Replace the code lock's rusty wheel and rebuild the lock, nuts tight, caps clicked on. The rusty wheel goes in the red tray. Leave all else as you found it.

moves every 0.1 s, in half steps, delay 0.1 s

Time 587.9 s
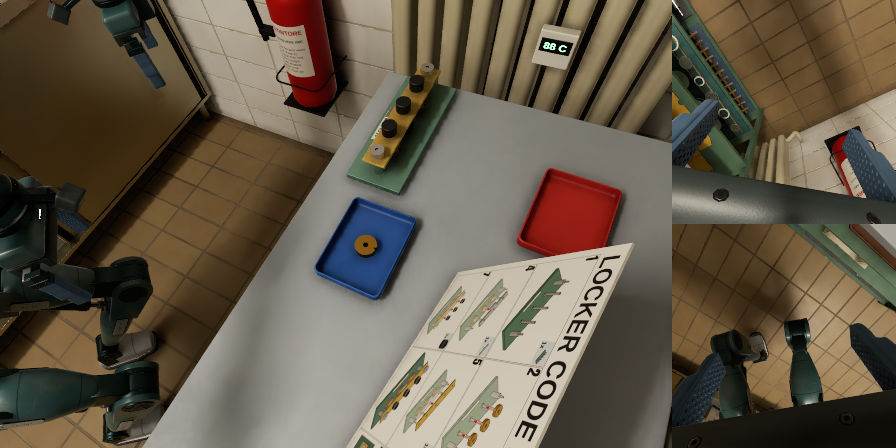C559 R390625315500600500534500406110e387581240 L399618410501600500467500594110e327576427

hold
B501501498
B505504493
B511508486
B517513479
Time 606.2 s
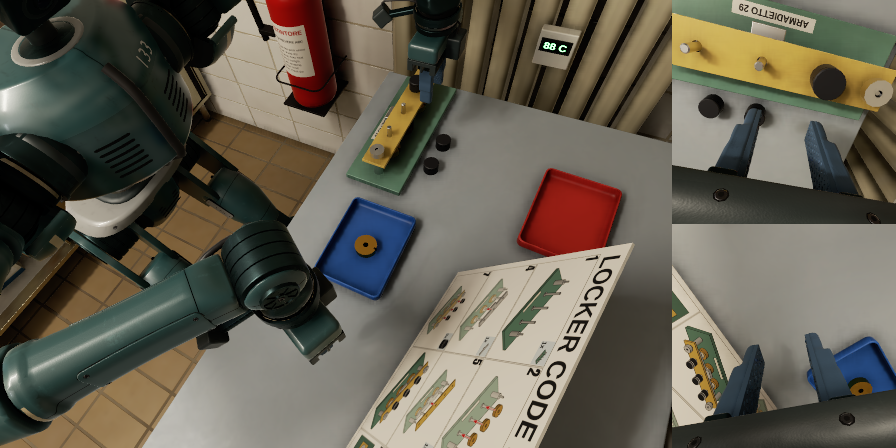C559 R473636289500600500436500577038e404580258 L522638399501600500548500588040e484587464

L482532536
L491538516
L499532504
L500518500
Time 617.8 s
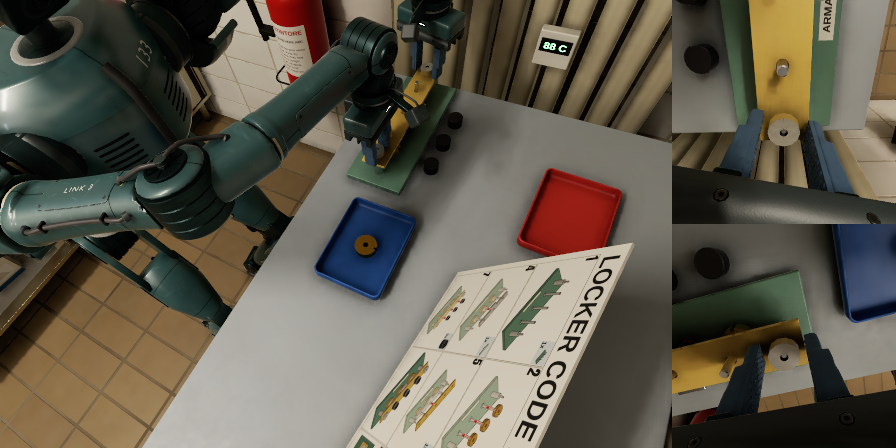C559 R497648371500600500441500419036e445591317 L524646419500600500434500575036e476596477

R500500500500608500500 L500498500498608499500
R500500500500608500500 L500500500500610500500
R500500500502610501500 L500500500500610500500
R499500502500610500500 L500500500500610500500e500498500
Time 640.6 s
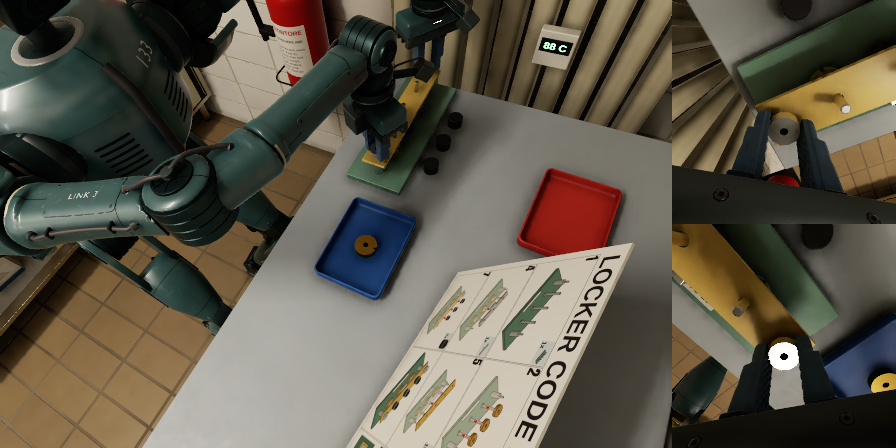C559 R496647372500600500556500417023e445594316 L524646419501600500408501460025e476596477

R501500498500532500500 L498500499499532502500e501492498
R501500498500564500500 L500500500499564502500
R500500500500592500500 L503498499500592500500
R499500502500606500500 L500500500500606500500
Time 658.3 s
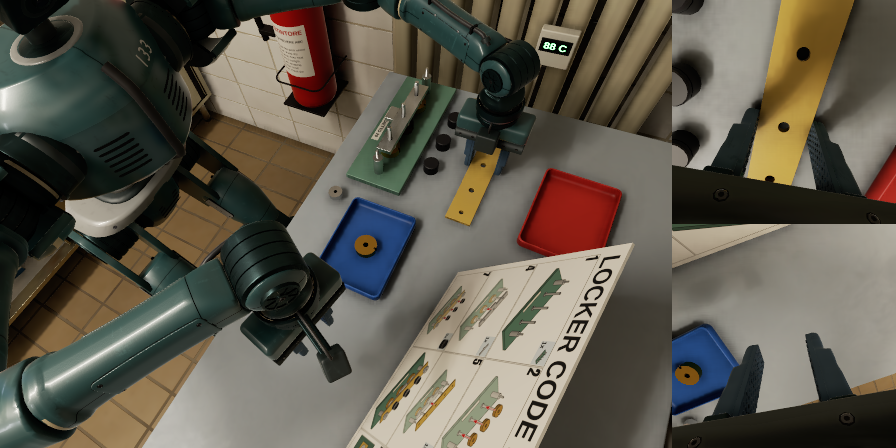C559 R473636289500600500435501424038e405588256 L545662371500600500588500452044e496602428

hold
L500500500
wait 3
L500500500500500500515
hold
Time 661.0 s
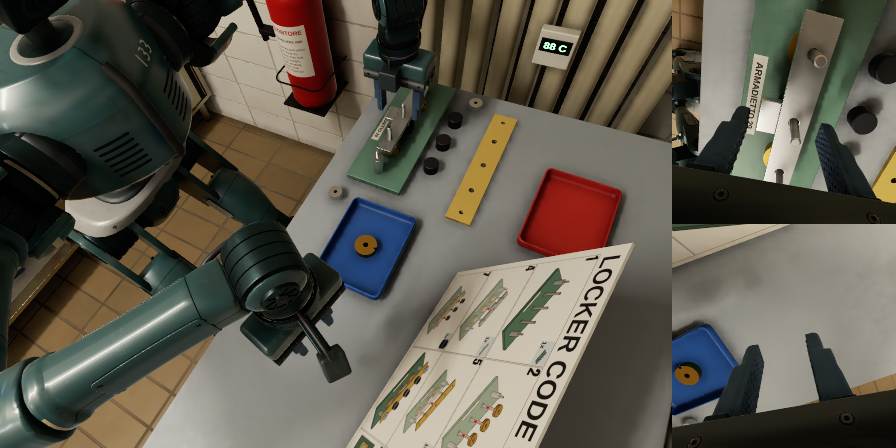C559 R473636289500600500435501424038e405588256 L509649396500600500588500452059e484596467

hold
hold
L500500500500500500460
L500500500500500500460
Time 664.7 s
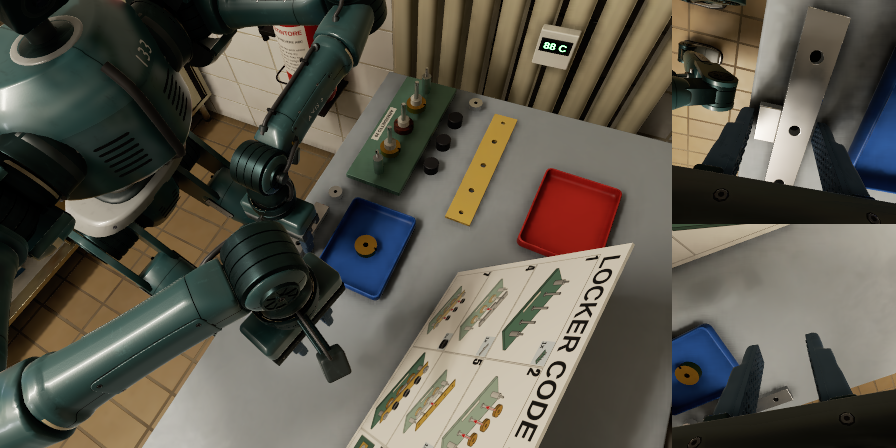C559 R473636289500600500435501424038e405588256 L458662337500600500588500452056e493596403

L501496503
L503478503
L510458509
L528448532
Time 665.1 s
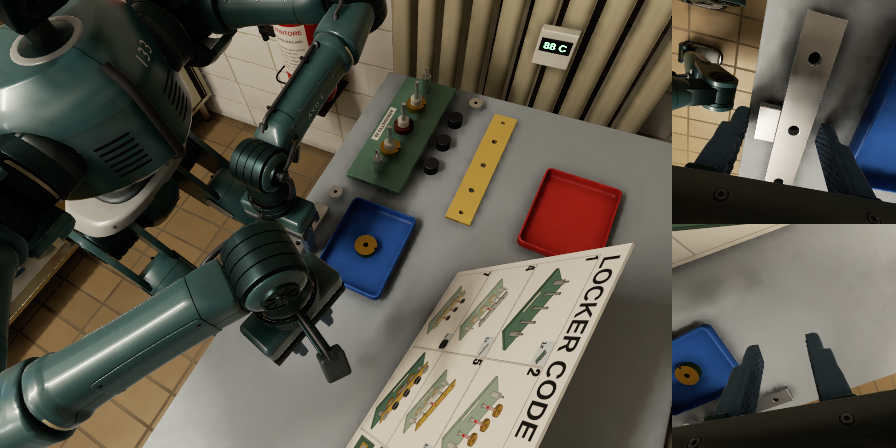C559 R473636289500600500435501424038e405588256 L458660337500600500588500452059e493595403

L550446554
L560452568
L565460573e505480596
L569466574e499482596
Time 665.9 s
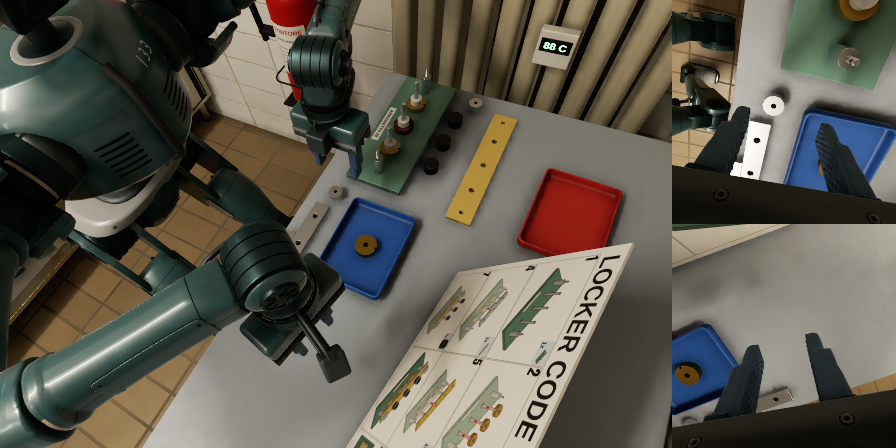C559 R473636289500600500435501424038e405588256 L483643364500600500588500452059e494588439

L572482578
L572486578e476506570
L570490575e474502563
L565498571
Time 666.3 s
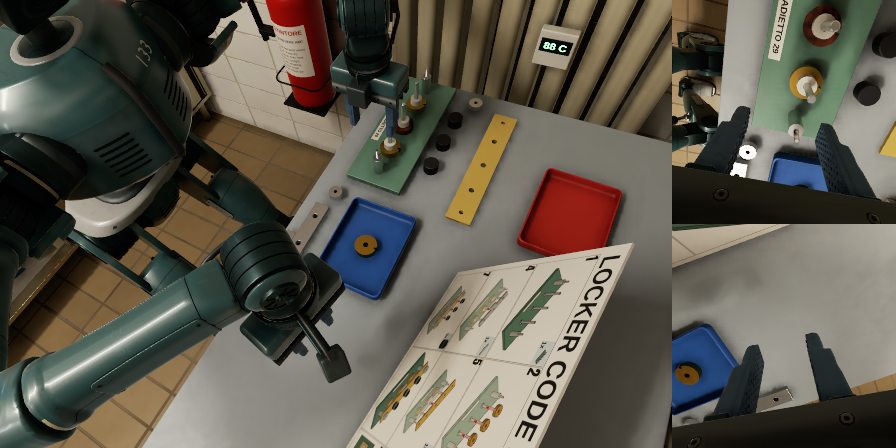C559 R473636289500600500435501424038e405588256 L498638381500600500588500452059e489590456

L556510562500500500500
L535528541
L517544518
L506556506
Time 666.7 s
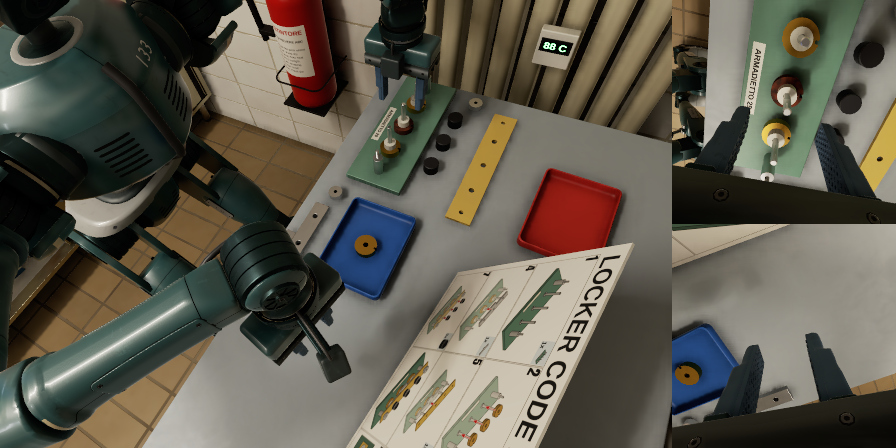C559 R473636289500600500435501424038e405588256 L510641394499600500588500452059e485593465

L501558503
L498548499
L499532497
L498518499
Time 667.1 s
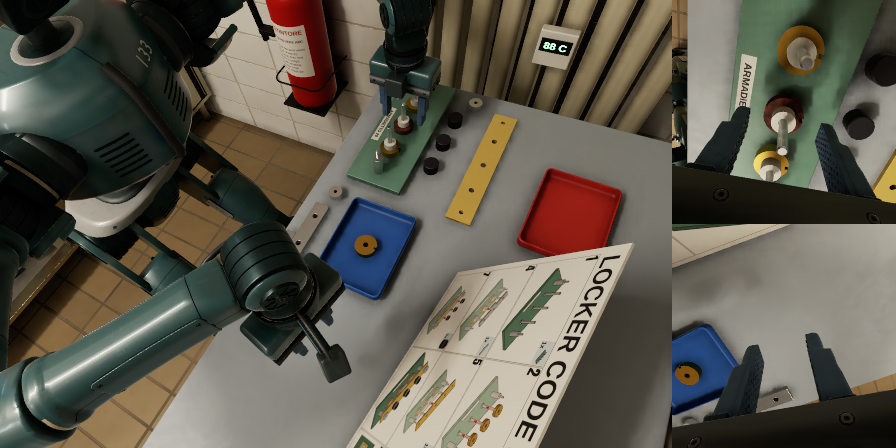C559 R473636289500600500435501424038e405588256 L511652395500600500588500452059e485597466

hold
L500500500
hold
hold
L500500500500500500460
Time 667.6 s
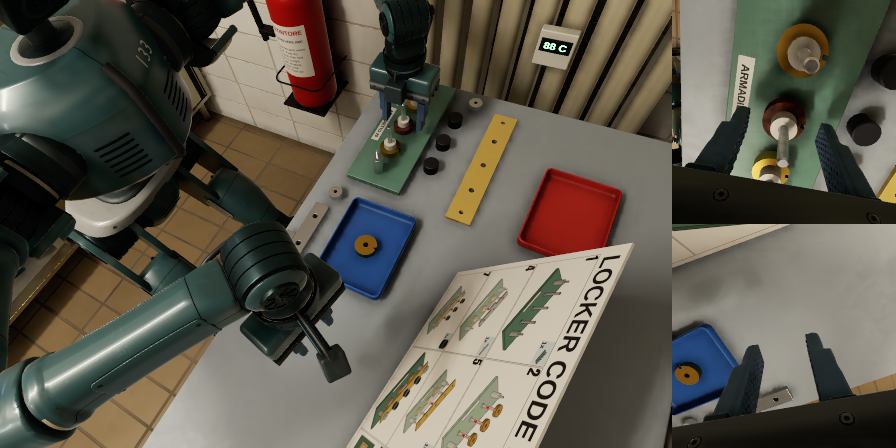C559 R473636289500600500435501424038e405588256 L511654395500600500588500452059e485598465

L500500500500500500460
L500500500500500500460
L500500500500500500460
L500500500500500500465
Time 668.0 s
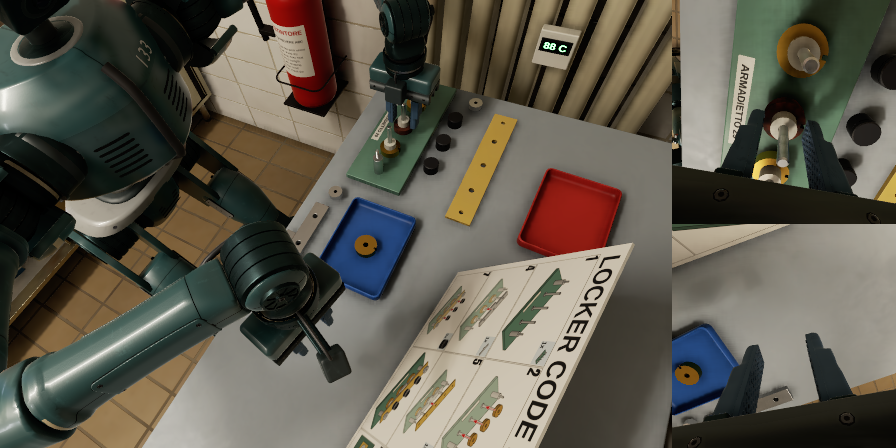C559 R473636289500600500435501424038e405588256 L511654395500600500588500452026e485598465

hold
hold
L500486500
L500464500
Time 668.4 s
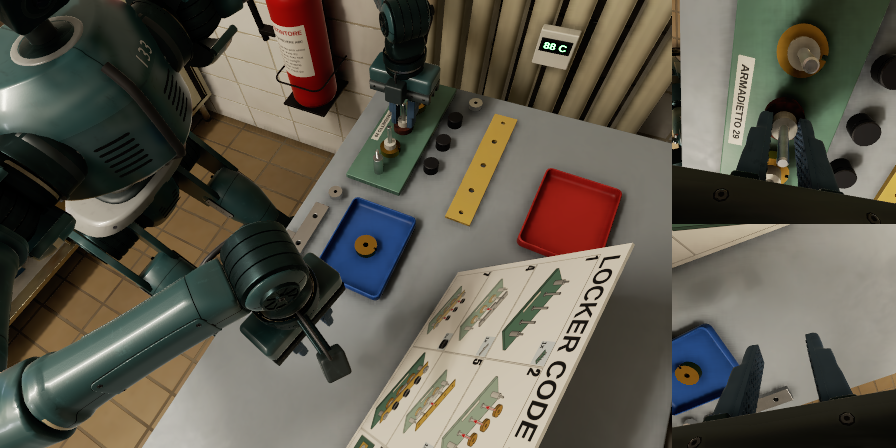C559 R473636289500600500435501424038e405588256 L511653395500600500588500452021e485598465

L500444500e498476499
L503434499e499472497
L504440489e504474489
L505454472
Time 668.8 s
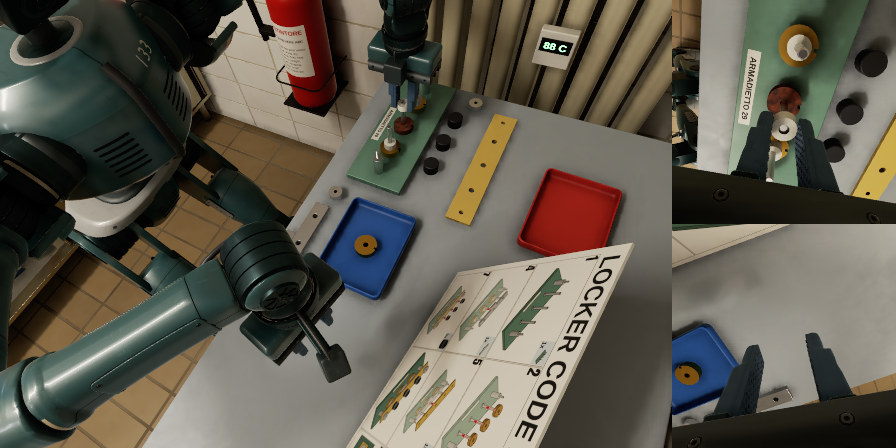C559 R473636289500600500435501424038e405588256 L511642395500600500588500452021e485594465

L512474443
L516496417
L517518400
L518532399
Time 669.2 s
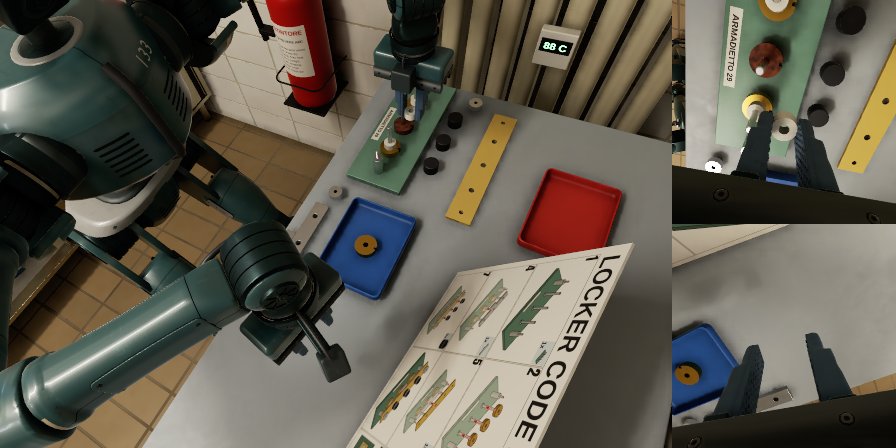C559 R473636289500600500435500424038e405588256 L514639378499600500588501452021e492590449

L518548405
L515564414
L511574434e511526439
L508576461e506526460
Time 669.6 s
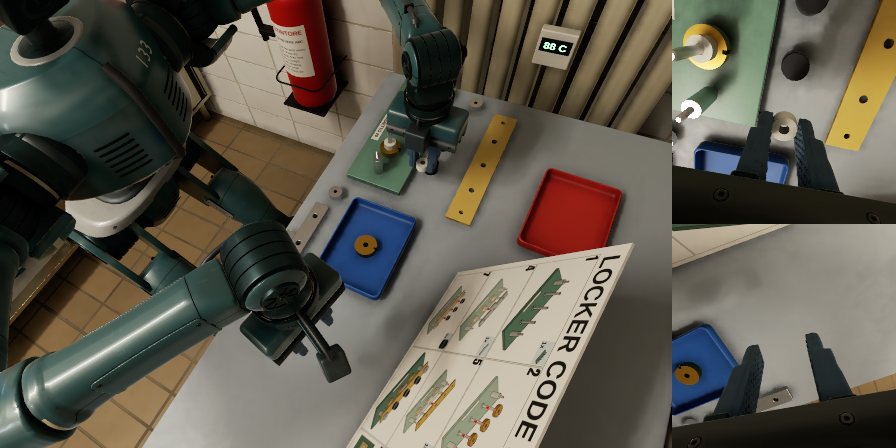C559 R473636289500600500435500424038e405588256 L516650361499600500588501452021e495594435

L506564481499500497500
L502548494
L500526500
L499510502
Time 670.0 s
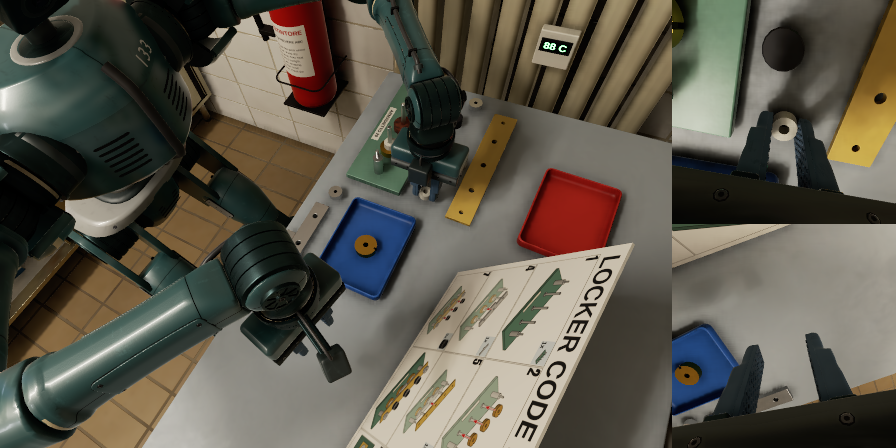C559 R473636289500600500435500424038e405588256 L517662357500600500588500452021e496599429

hold
L500504500
L500504500500500500524
hold
hold
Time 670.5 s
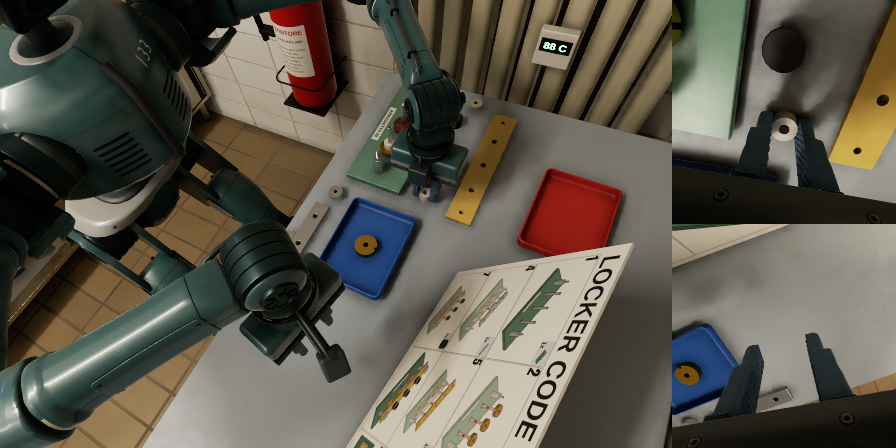C559 R473636289500600500435501424038e405588256 L517662357500600500588500452030e496600429

hold
hold
L500488500
L500468500
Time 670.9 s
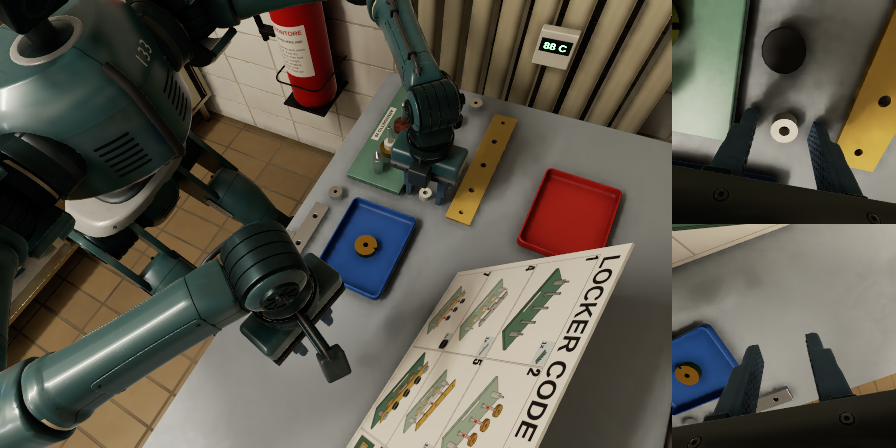C559 R473636289500600500435501424038e405588256 L517662357500600500588500452045e496600429

L502458501501506496500
L501460503501516492500
L502460507500524487500
L503456511500530485500
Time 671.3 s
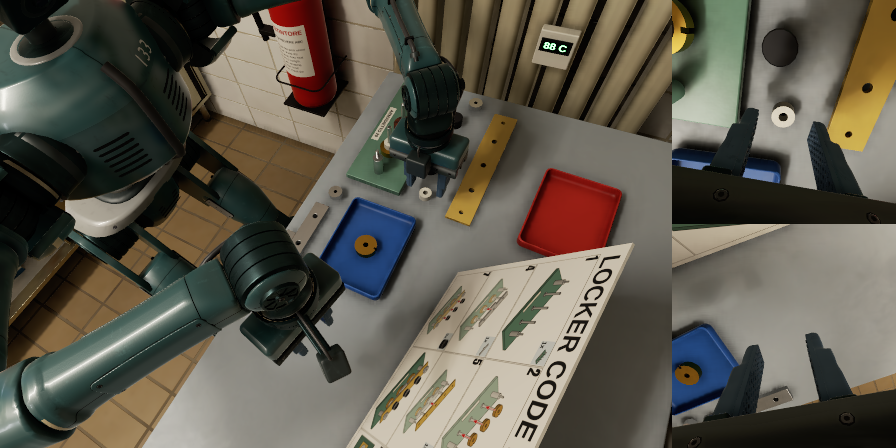C559 R473636289500600500435501424038e405588256 L517654357504600500583496445045e496595431

L501454517501532484500
L497456524502532482500e492468533
L496460532504532482500
L494464538505534483500
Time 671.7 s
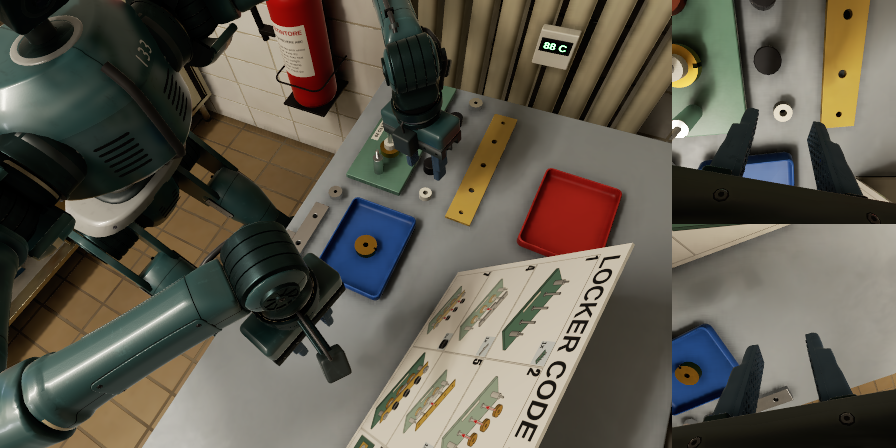C559 R473636289500600500435501424038e405588256 L517645361516599498569488429045e495591436

L494472540505534483500
L495476542505532483500
L494480546508532482500
L491484548510530482500
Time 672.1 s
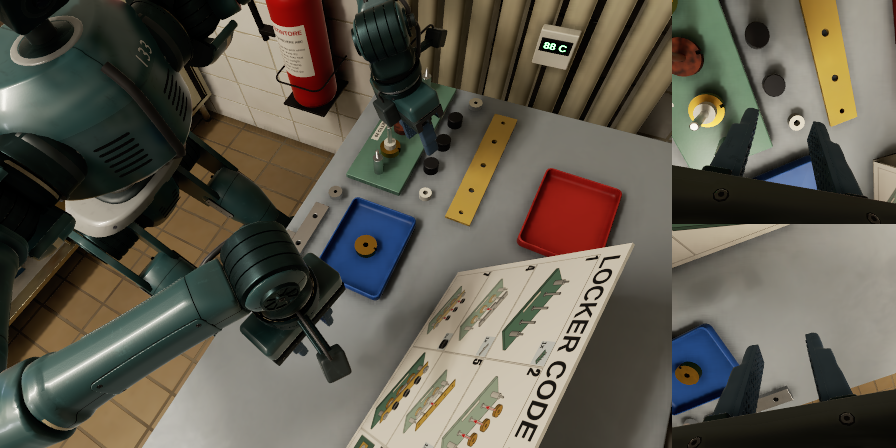C559 R473636289500600500435501424038e405588256 L516638369528596497547483414045e492588446

L491490548510530482500
L491494548510532482500
L490496549512530481500
L490500549514530481500
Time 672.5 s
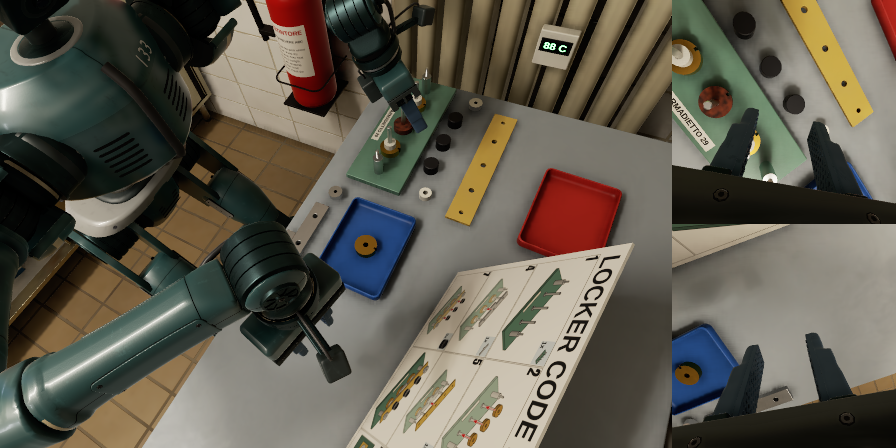C559 R473636289500600501435501424038e405588256 L514636380541591495523485404045e488588458

L493504548514528481500
L494508546514528483500
L492512537513524485500
L493514527511518487500
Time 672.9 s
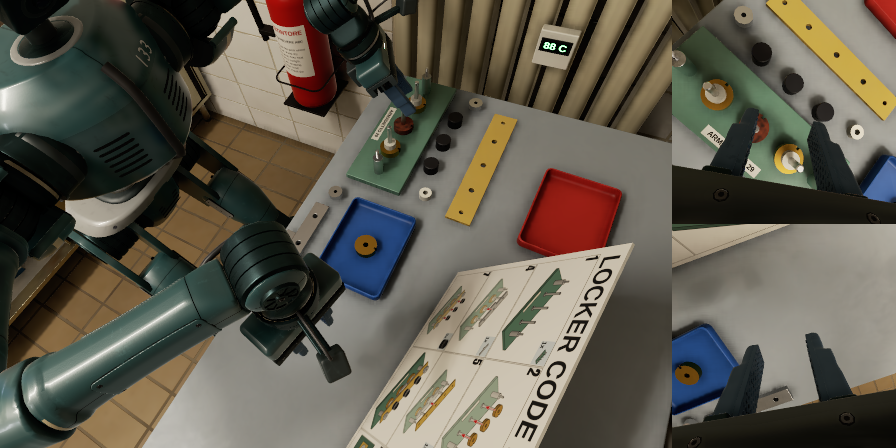C559 R473636289500600500435501424038e405588256 L513637392554584494497495400045e481592471

L497524516507512492500
L500536506503506497500
L499542502e501506496
L500538500
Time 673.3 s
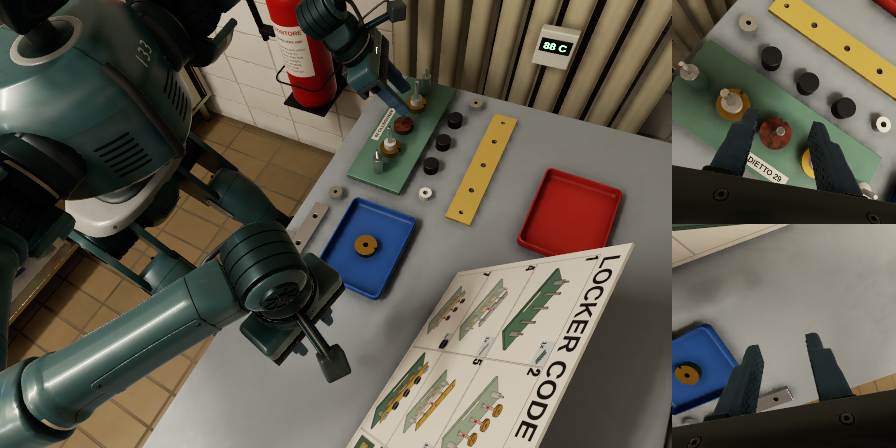C559 R473636289500600500435501424038e405588256 L512641395558581494490500401045e479594473

L500524500
hold
hold
L498504499
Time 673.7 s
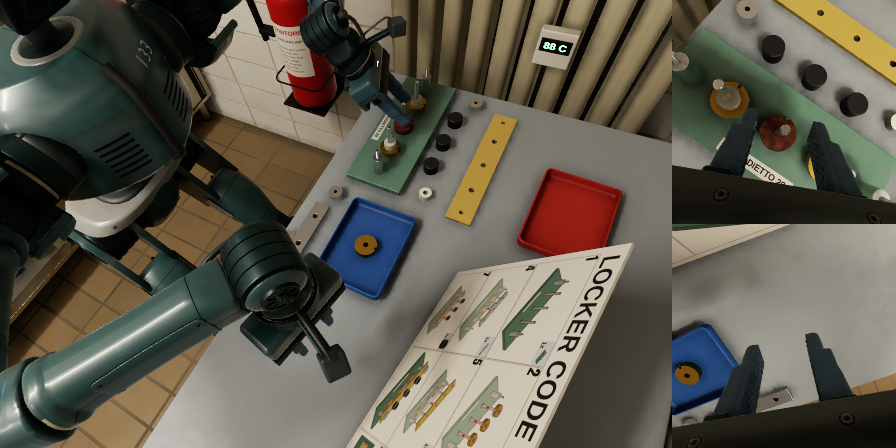C559 R473636289500600500435501424038e405588256 L512647395558581494490500401045e480595473

L498520499
L497538501
L497542501
L500534500
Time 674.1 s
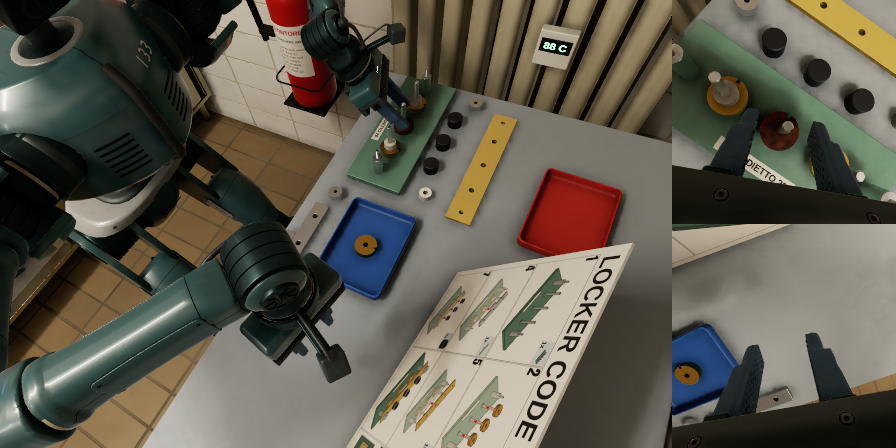C559 R473636289500600500435501424038e405588256 L512651395558581494490500401045e480596473

L500520500
hold
hold
hold
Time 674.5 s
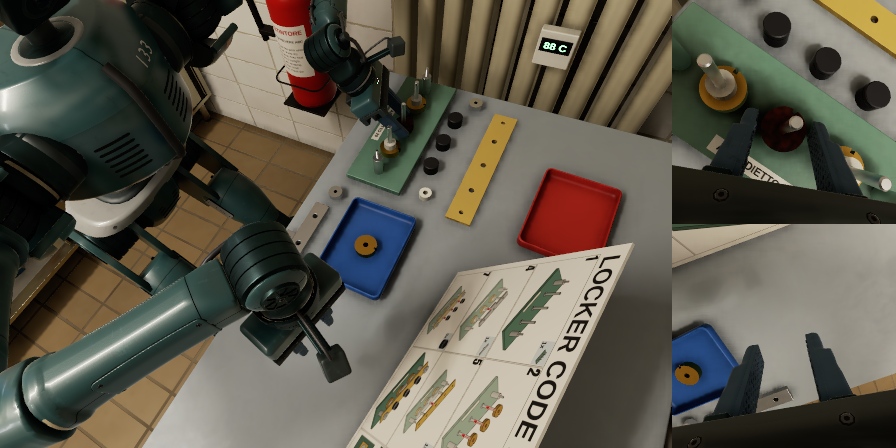C559 R473636289500600500435501424038e405588256 L512656395558581494490500401045e480598472

L500500500500500500460
L500500500500500500460
L500500500500500500460
L500500500500500500465
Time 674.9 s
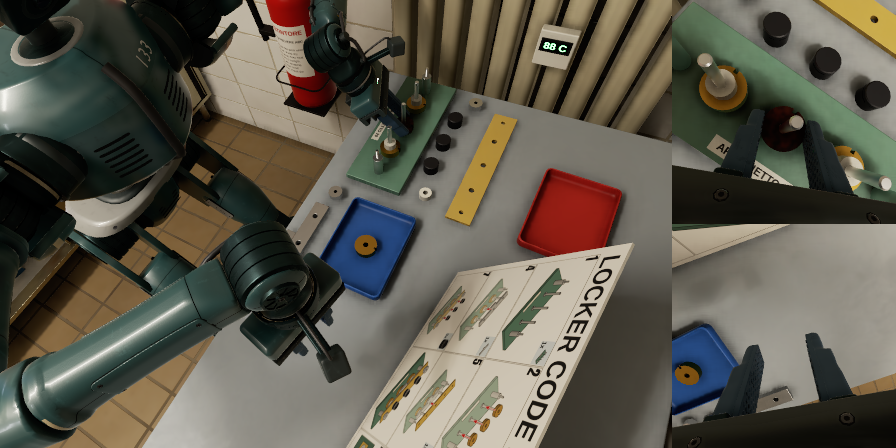C559 R473636289500600500435501424038e405588256 L512656395558581494490500401035e480598472

hold
hold
L500488500
L500470500
L500448500
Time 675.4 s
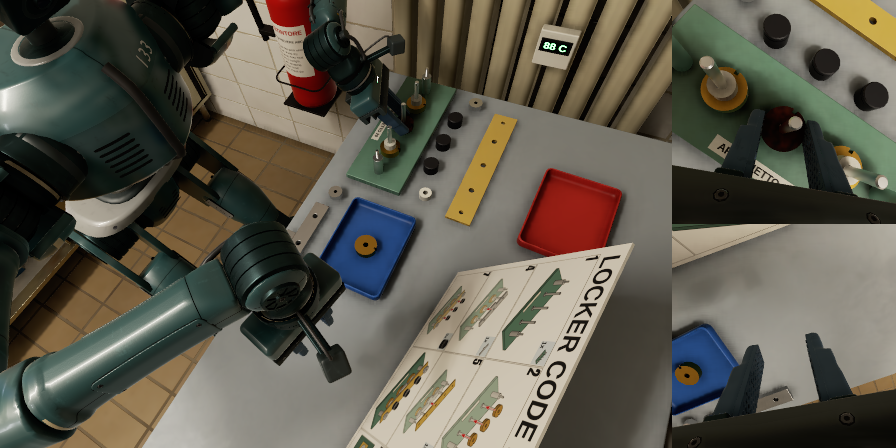C559 R473636289500600500435501424038e405588256 L512654395558581494490500401035e480598472

L500434500
L503432499
L505440497
L518456485500502500500
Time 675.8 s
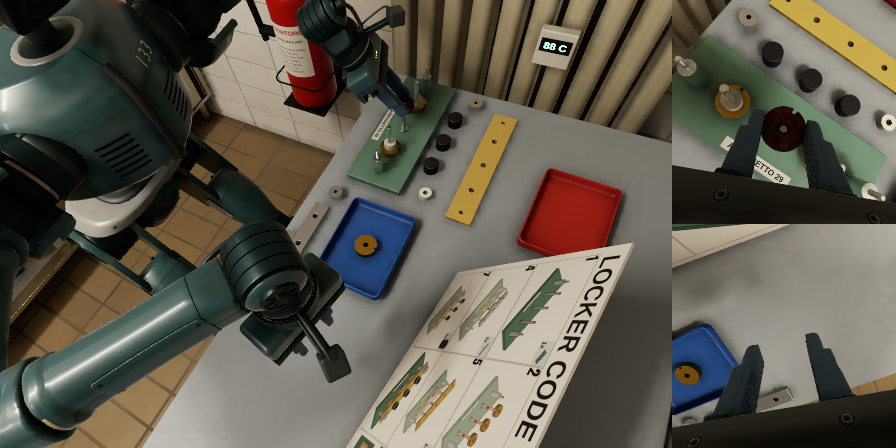C559 R473636289500600500435501424038e405588256 L512641395558582494490500401035e479594473

L541476465501506498500e519482473
L561494448500508500500e529482455
L572506439500510500500e533486443
L578514435500510500500
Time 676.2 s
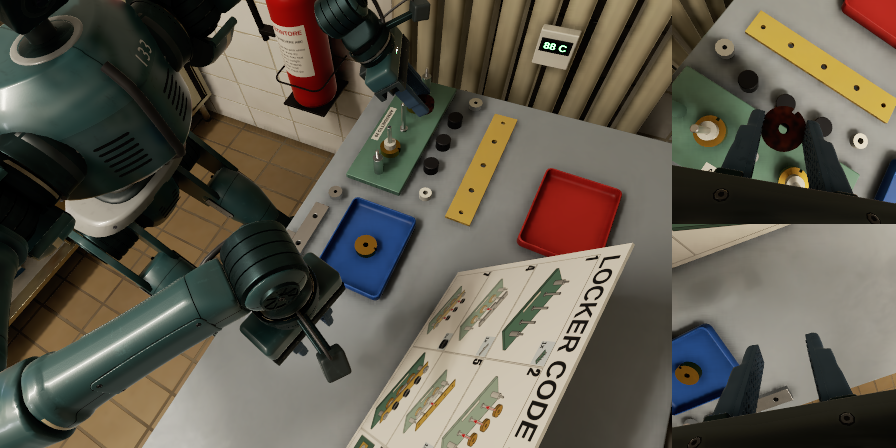C559 R473636289500600500435500424038e405588256 L521637386557582492486500401035e483590467

L581516431501510498500
L581520431499512497500
L579522431498512499500
L578524433498510499500
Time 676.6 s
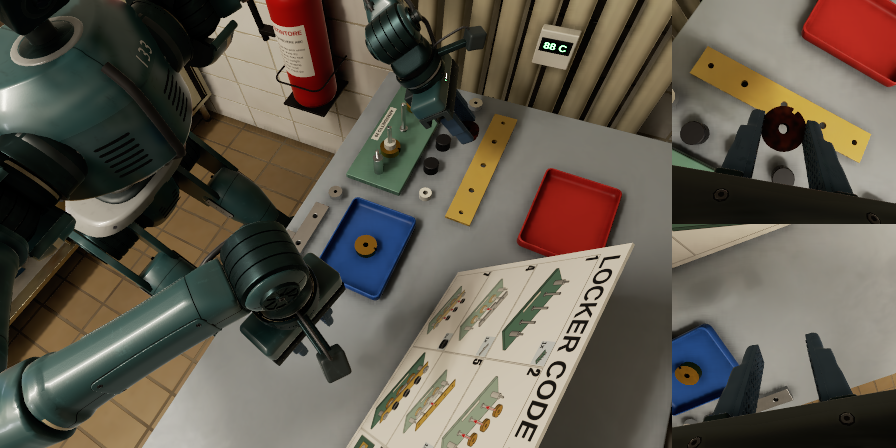C559 R473636289500600500435500424038e405588256 L539641372556582487478500403035e490590454

L578524433499510497500
L578526433499512497500e519512422
L578530433499512497500
L578532435499510497500
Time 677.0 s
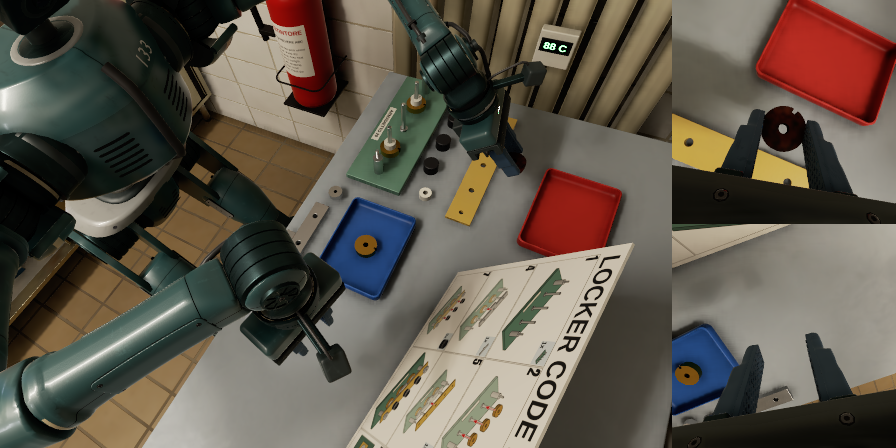C559 R473636289500600500435500424038e405588256 L555646357555582483470500405035e495593437

L575534436499510497500
L566536444499510497500
L552538456501508498500
L534536471501506498500
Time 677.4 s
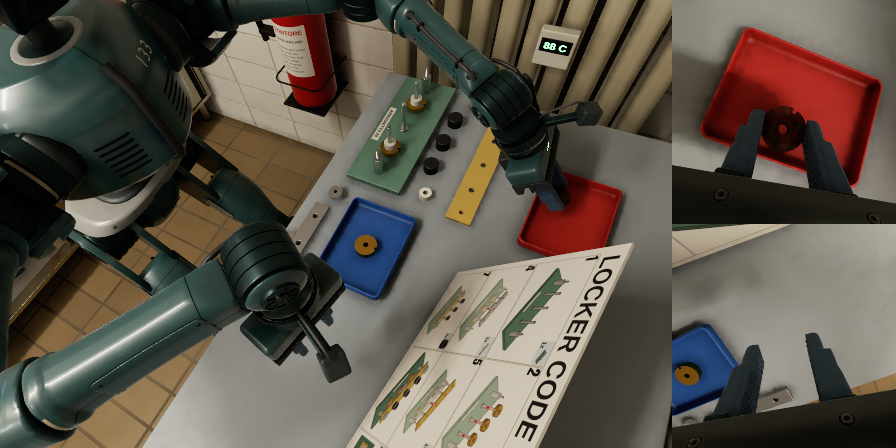C559 R473636289500600500435500424038e405588256 L570654344553582479463500407035e496600418

R500500500 L515534486
L503526497
hold
hold
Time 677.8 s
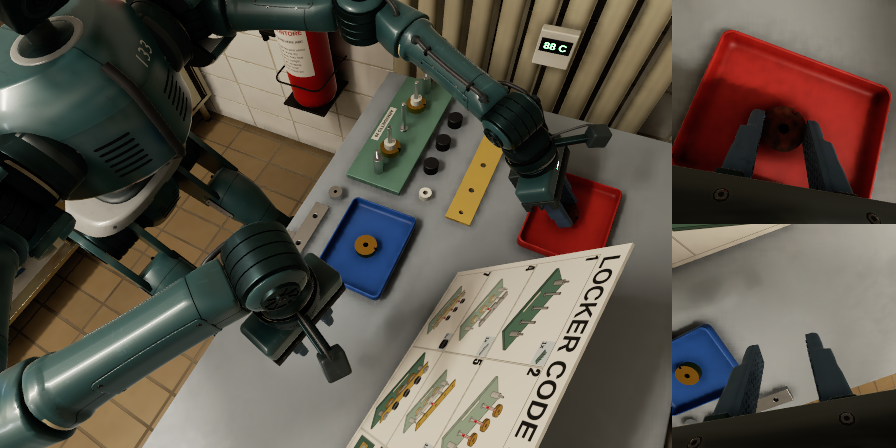C559 R473636289500600500435501424038e405588256 L573660342553582478461500408035e495605410

hold
L499502502500500500511
hold
hold
hold
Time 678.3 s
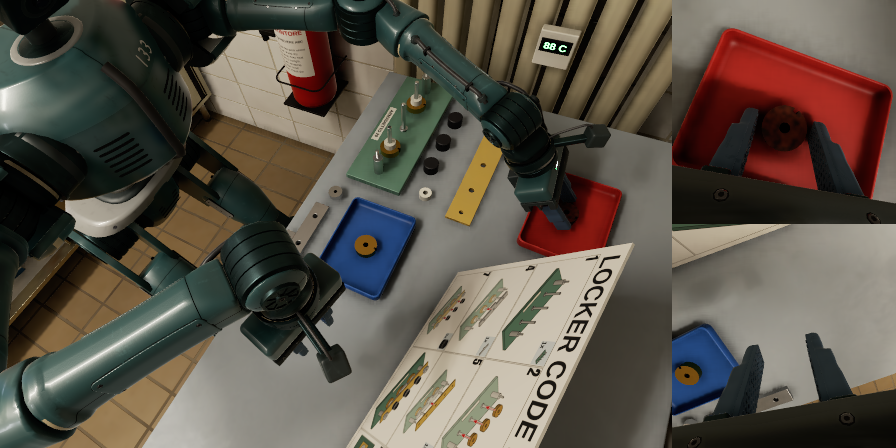C559 R473636289500600500435501424038e405588256 L573660342553582478461500408046e495606411

L500498500
L502484501
L500470500
L487468500496494505500
L472476502494486511500
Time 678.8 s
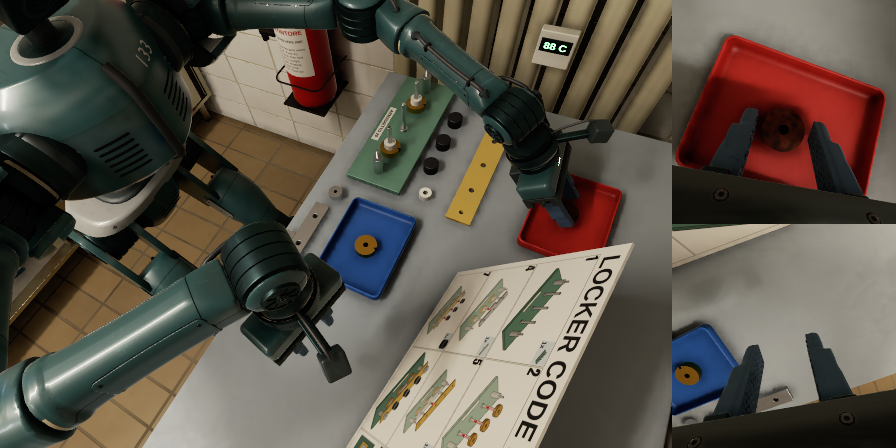C559 R473636289500600500435501424038e405588256 L573657342553582478461500408046e495604411

L453480502491478514500e504474520
L439482501490472518500e503472524
L432486501489470522500e501476523
L430488501491470522500e500482521
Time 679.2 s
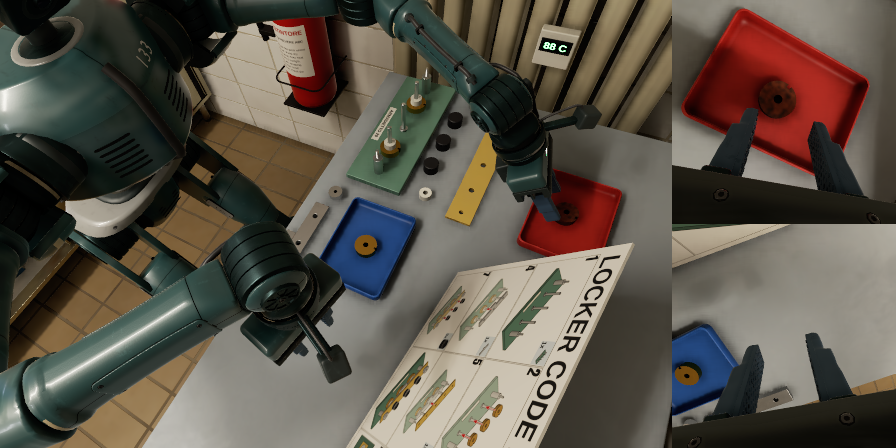C559 R473636289500600500435501424038e405588256 L564652342549585480476491403046e496599416

L430492501493470521500
L429492498491470520500
L428496496491468520500
L430494496494468519500
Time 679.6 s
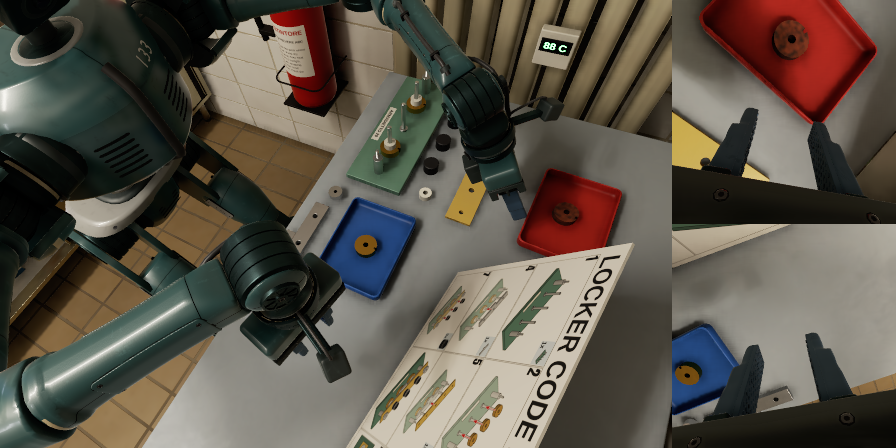C559 R473636289500600500435501424038e405588256 L549650342539590483500482402046e496596419

L430494495496468520500
L430494495496468520500
L429496492496468518500
L429498492496466518500e499490491
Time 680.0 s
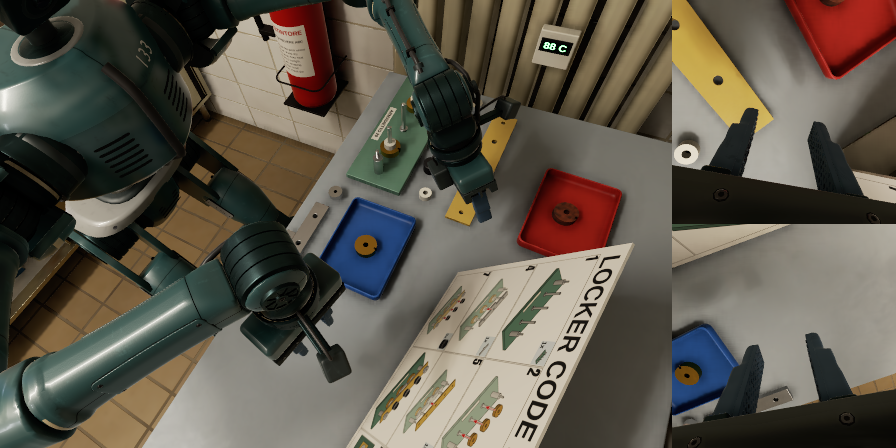C559 R473636289500600500435501424038e405588256 L534648341530595488527479406046e496595420

L432498491498466518500
L432498489499468516500
L431500486499468516500
L431502486501466517500
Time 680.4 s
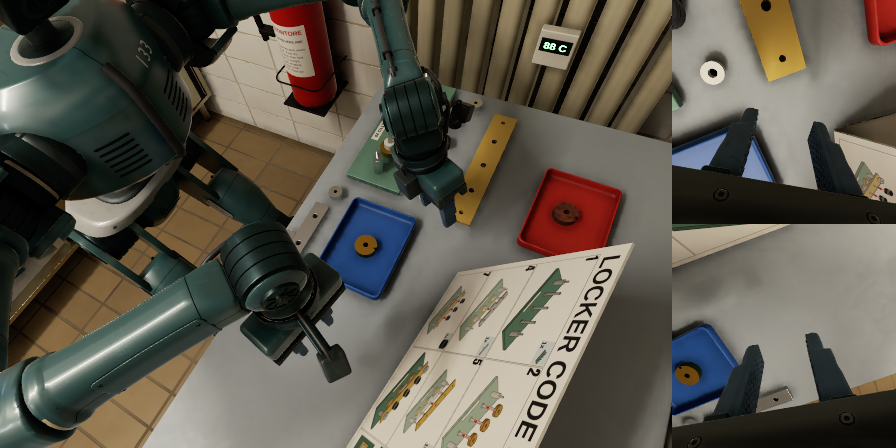C559 R473636289500600500435501424038e405588256 L519648339520598492551482416046e496593418

L431502486501466517500
L431504484501466515500
L433506485503466516500e495494475
L436508484504468514500e495498475
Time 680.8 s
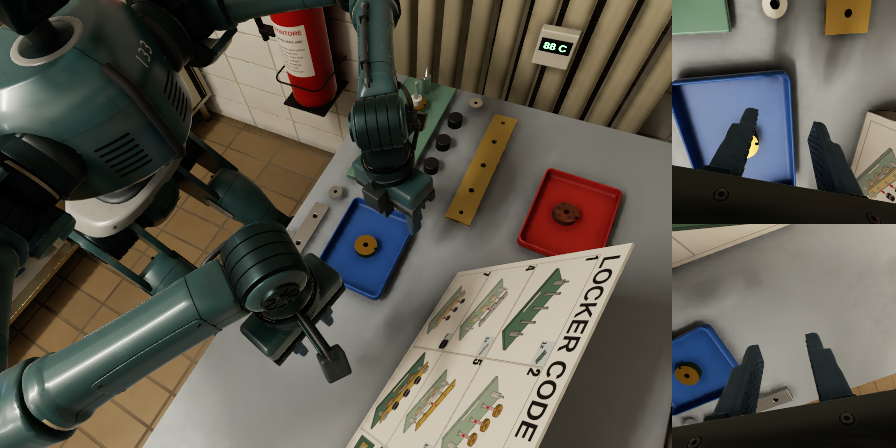C559 R473636289500600500435500424038e405588256 L504648336510599496573490432046e495594413

L444510484503472511500e496506473
L456514488503476509500
L475518494502484507500
L490520499501492504500
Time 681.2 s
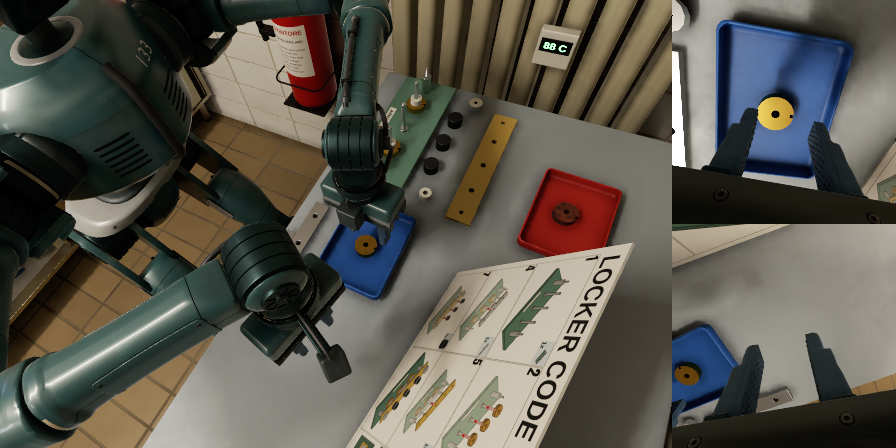C559 R473636289500600500435500424038e405588256 L491651333502600499586498449046e494594408

L498514499
hold
hold
hold
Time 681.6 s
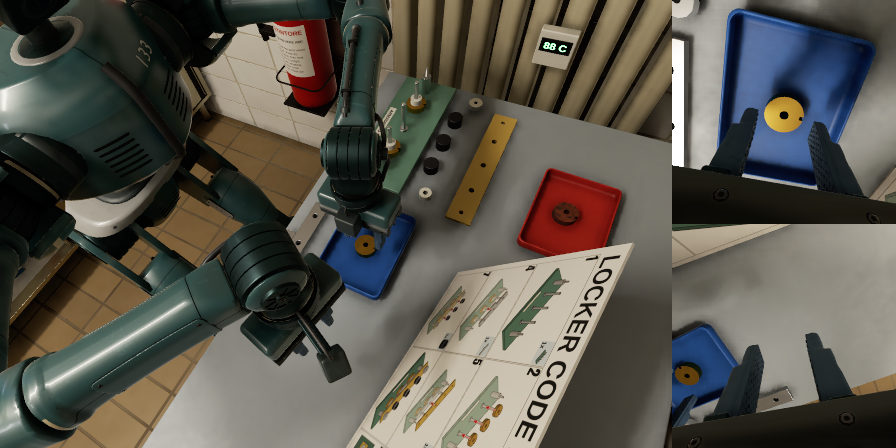C559 R473636289500600500435501424038e405588256 L490653332500600500588500453046e494596408

L500516500500500500507
L499532497
L499536497
L499528497
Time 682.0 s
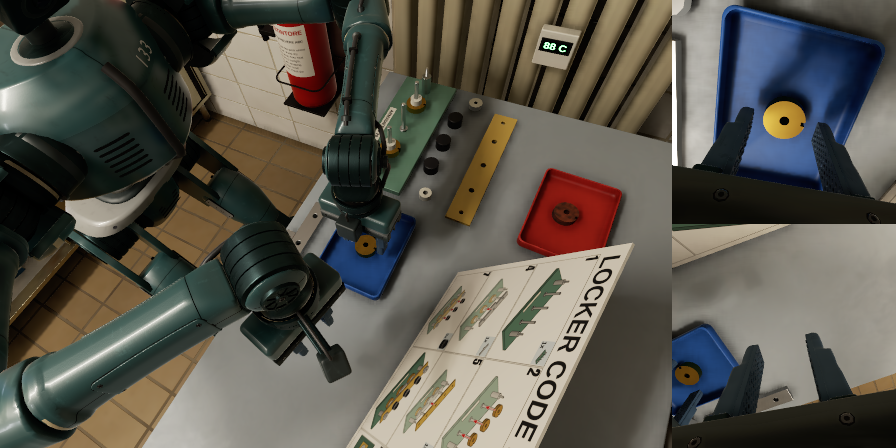C559 R473636289500600500435501424038e405588256 L490658332500600500588500453053e494598407

L500516500
hold
hold
hold
L500500500500500500460
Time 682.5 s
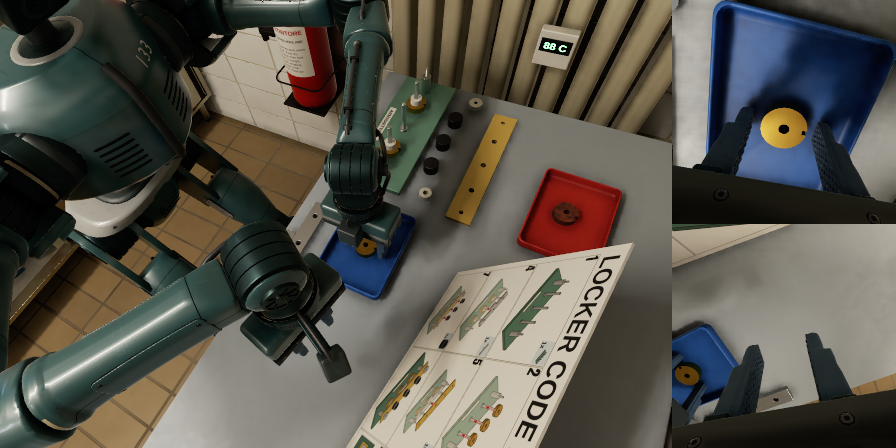C559 R473636289500600500435501424038e405588256 L490661332500600500588500453053e494600407

L500500500500500500460
L500500500500500500460
L500500500500500500460
hold
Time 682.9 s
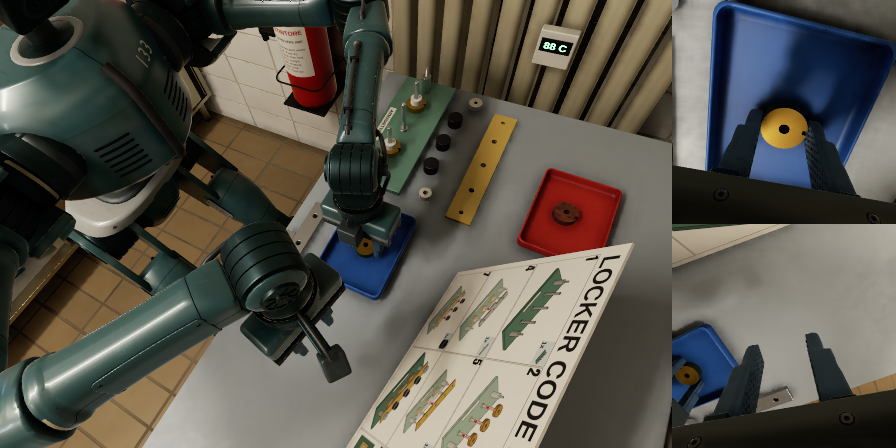C559 R473636289500600500435501424038e405588256 L490661332500600500588500453038e494600407

hold
L499488502
L501466504
L508446521
L516434549e506462552
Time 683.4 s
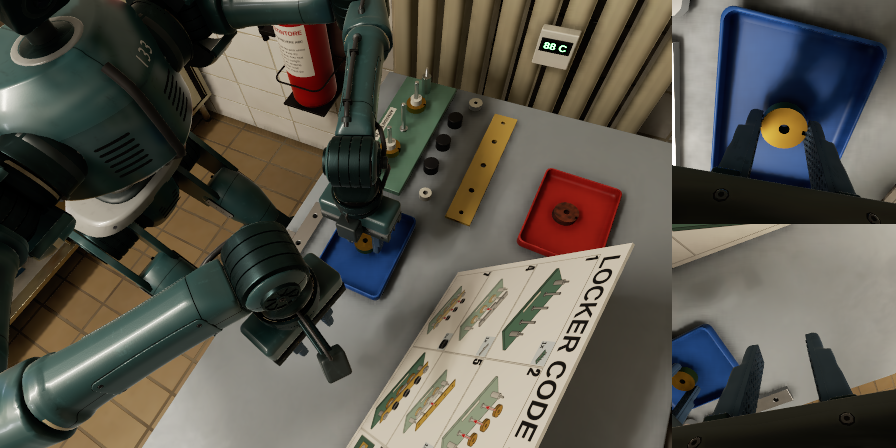C559 R473636289500600500435501424038e405588256 L490656333500600500588500452037e494599407

L524436575e507462576
L528446589e504470585
L530458596
L533464599
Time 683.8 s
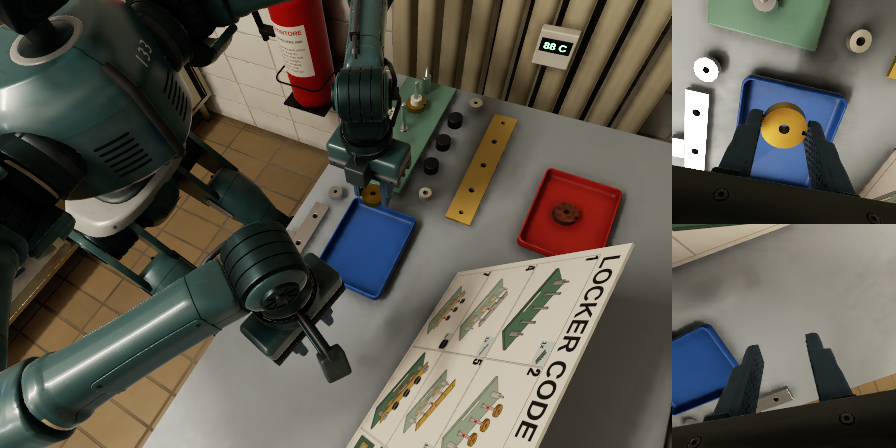C559 R473636289500600500435501424038e405588256 L495644349500600499588499452037e496591422

L533470601
L533476601
L534482603
L534486603e471502590
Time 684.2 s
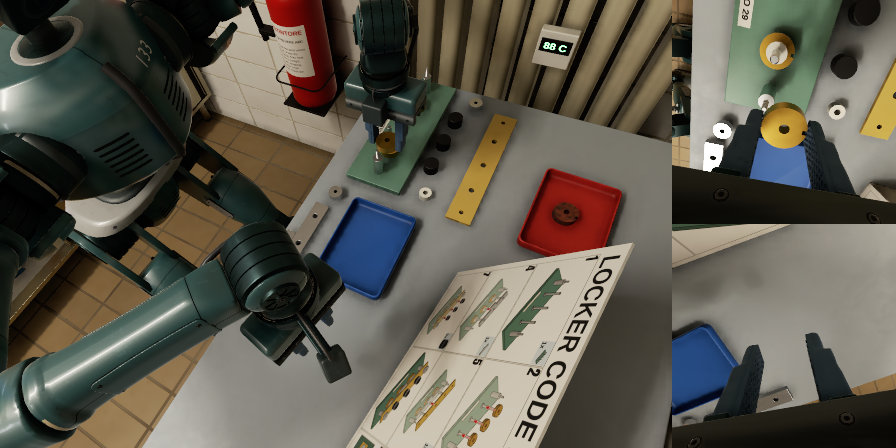C559 R473636289500600501435501424038e405588256 L503638371500600499588500453037e493591443

L532494598e467502582
L529502587
L520510563
L511518537
